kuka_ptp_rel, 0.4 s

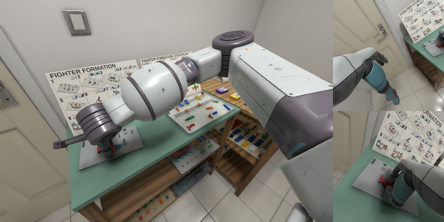R joints 138 36 -110 127 53 -81 108, 660 -32 15, 0 4 -100, 98 -18 -1, 2, tips 24 43 133, 27 75 135, 9 55 82. L joints 118 86 -52 137 83 -87 51, 541 346 244, 0 0 -100, -100 0 0, 119, tips 22 14 152, 30 -130 154, 6 -130 154. Torso joints 283. Base. Head -34 36. Camera 250 -49 448, 68 -45 -58, -55 -83 0

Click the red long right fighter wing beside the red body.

R: PTP_REL {A1 1.04, A2 -0.01, A3 0.00, A4 0.17, A5 0.94, A6 0.04, A7 -0.08}
R: GRIP(1.8)
R: SET_thumb({thumb_x 0.0, thumb_y 1.8, thumb_z 0.0})
R: SET_index({index_x -0.1, index_y -1.6, index_z 0.1})
R: SET_middle({middle_x 0.0, middle_y 0.1, middle_z 11.4})
L: PTP_REL {A1 0.17, A2 -0.01, A3 0.15, A4 -0.04, A5 0.18, A6 -0.14, A7 -0.04}
SET_torso({t1 -1.5})
